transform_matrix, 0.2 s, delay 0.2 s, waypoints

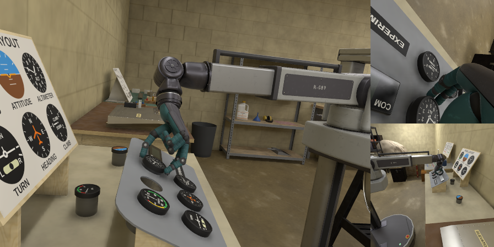R 743 -18 152, 63 15 -76, -64 66 -40, 56, tips 15 11 123, 24 81 123, 6 82 123, -8 29 64, -17 31 56. Base. Camera 1009 572 368, -48 -86 -18, -88 47 11
matrix: -0.444 -0.637 0.630 0.743 -0.735 0.661 0.151 -0.018 -0.513 -0.396 -0.762 0.152; gripper: 0.056; thumb: 0.015 0.011 0.123; index: 0.024 0.081 0.123; middle: 0.006 0.082 0.123; ring: -0.008 0.029 0.064; little: -0.017 0.031 0.056
base: 0.000 0.000 0.000

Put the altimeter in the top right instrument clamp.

matrix: -0.454 -0.638 0.622 0.741 -0.728 0.668 0.153 -0.017 -0.513 -0.384 -0.768 0.157; gripper: 0.068; thumb: 0.014 0.004 0.122; index: 0.023 0.089 0.123; middle: 0.006 0.089 0.123; ring: -0.008 0.030 0.069; little: -0.018 0.031 0.061
